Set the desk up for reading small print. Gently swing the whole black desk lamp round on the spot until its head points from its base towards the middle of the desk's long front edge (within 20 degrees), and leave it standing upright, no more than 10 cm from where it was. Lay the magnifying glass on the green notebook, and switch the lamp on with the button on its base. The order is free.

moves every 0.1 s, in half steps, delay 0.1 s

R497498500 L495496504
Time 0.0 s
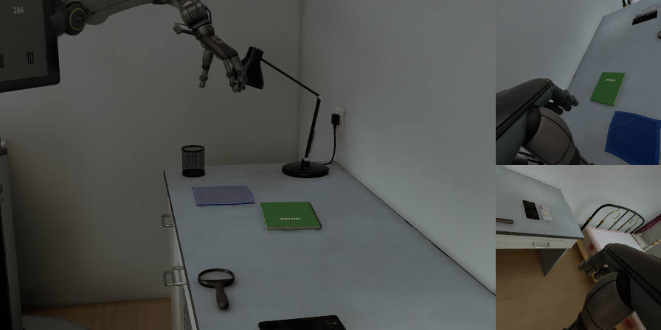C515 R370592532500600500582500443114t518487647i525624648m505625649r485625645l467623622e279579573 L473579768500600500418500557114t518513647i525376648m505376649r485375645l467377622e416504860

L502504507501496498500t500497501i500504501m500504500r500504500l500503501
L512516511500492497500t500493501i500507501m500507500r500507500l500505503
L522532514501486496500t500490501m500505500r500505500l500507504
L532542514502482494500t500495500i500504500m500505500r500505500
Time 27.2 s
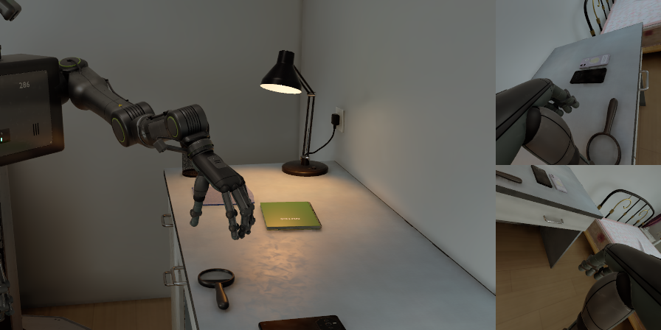C515 R370648532500600500582500443114t518487647i525624648m505625649r485625645l467623622e278634573 L478634592496600492422501562110t518508648i525381650m505380649r485380645l467382625e418595687

R500548503e506554502 L496548505e498540496
R500548503e507554500 L498548506e500540497
R500550503e507556500 L498550506e500542497
R500550503e507556500 L498550506e500542497
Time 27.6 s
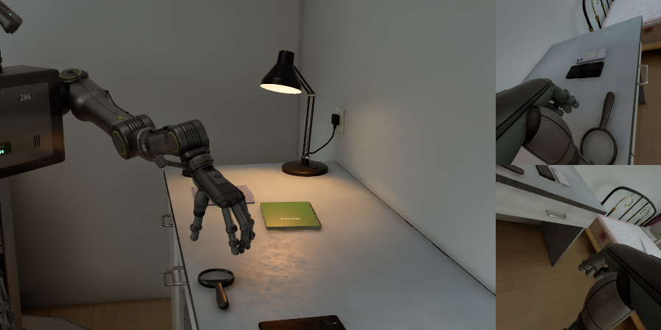C515 R370657532500600500582500443114t518487647i525624648m505625649r485625645l467623622e278643573 L478643592496600492422501562110t518508648i525381650m505380649r485380645l467382625e418604687

R499548502e507554500 L496548505e500540497
R499542502e507550498 L496542505e500536497
R498534503e507544498 L496534505e500530497
R499524504e506534499 L498526506e500520497
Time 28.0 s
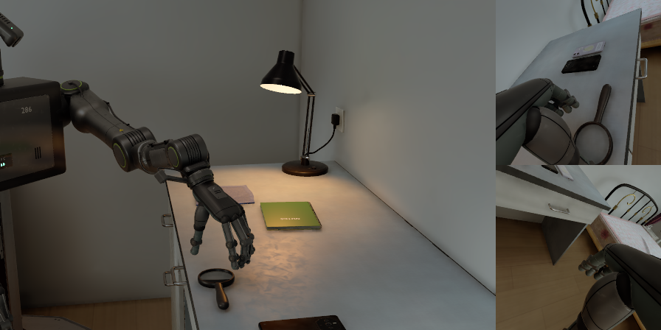C515 R370665532500600500582500443114t518487647i525624648m505625649r485625645l467623622e278652573 L477651592496600492422501562110t518508648i525381650m505380649r485380645l467382625e418612687

R500516503e507524500 L498518506e500510497
R499508502
hold
hold
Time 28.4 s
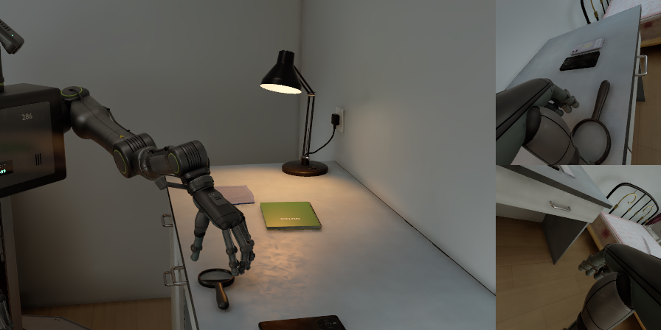C515 R370668532500600500582500443114t518487647i525624648m505625649r485625645l467623622e279654573 L478653592496600492422501562110t518508648i525381650m505380649r485380645l467382625e418615687

hold
L496516505i500499500l500501501
L497532508t500497500i500503500m500504500r500503500l500504502
L497546508t500496500r500504500
R500498503 L497546508m500504500r500504500
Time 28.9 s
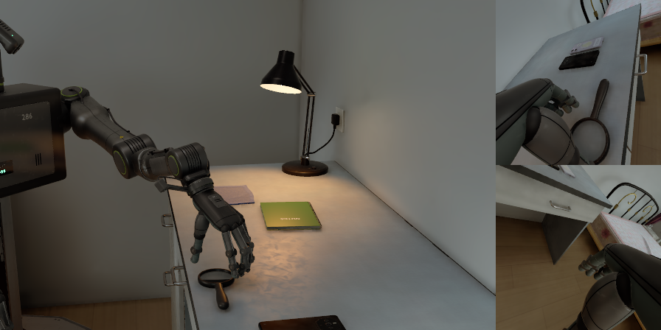C515 R370668532500600500582500443114t518487647i525624648m505625649r485625645l467623622e278654573 L477656592496600492422501562106t518506649i525383650m505383649r485382645l467384626e418618688

L497530508498502499500t500497500i500503500m500504500r500504500l500504502
L497516508t500497500i500503500m500504500r500504500l500504502
Lt500497500i500503500m500505500r500504500l500504502
L496504505t500497500i500503500r500504500l500504501
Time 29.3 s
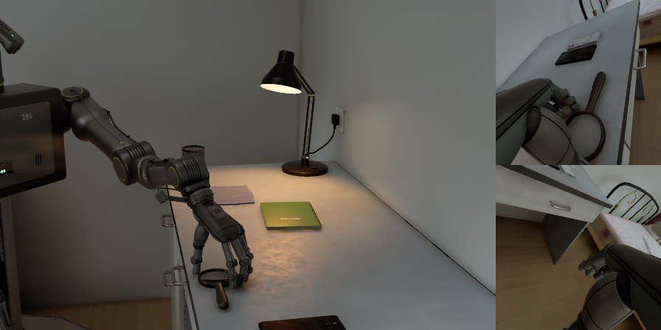C515 R370668532500600500582500443114t518487647i525624648m505625649r485625645l467623622e279654573 L477661593496600492422502563098t518503648i525387650m505386649r485387645l467389628e417621688

Lt500496500m500505500r500505500l500505501
Li500503500m500505500r500505500l500505501
Lt500495500m500505500r500505500l500506501
Lt500495500i500503499m500505500r500505500l500506500
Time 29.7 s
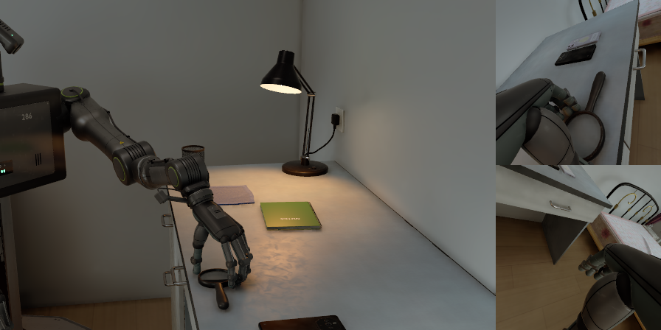C515 R370668532500600500582500443114t518487647i525624648m505625649r485625645l467623622e279654573 L477661592496600492422502563094t518501648i525390650m505390649r485393645l467396630e417621688

Lt500495500m500505500r500505500l500505500
Lt500494500i500503499m500505500r500505500l500504500
Lt500494500i500506500m500505500r500505500l500505500
Lt500494500i500507500m500505500r500505500l500505500
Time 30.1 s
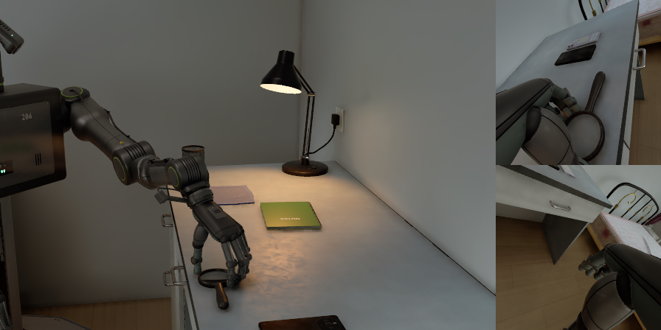C515 R370668532500600500582500443114t518487647i525624648m505625649r485625645l467623622e279654573 L477661592496600492422502563086t518498648i525394649m505394649r485399645l467402630e417621688

L498502506t500493500i500507500m500505500r500505500l500505500
L498500506t500493500i500501500m500505500r500505500l500505500
L498494506t500498501m500505501r500505500l500505500
L498488506t500497501i500502501m500500501r500501500l500500501
